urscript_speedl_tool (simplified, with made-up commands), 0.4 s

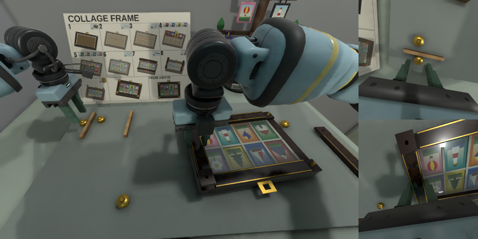R 43 296 223, -1 100 0, 99 1 16, 30. L -327 317 348, 1 100 0, 5 0 -100, 40. Base. Camera 373, 0 70 71, 100 0 0

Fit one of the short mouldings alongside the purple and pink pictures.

right: speedl(in_tool([-0.001, -0.001, 0.008, 0.00, 0.00, 0.00]), a=5)
right: rq_move(196)
left: speedl(in_tool([0.000, 0.000, 0.000, 0.00, 0.00, 0.00]), a=5)
left: rq_move(162)
set_base([0.000, 0.000, 0.000])
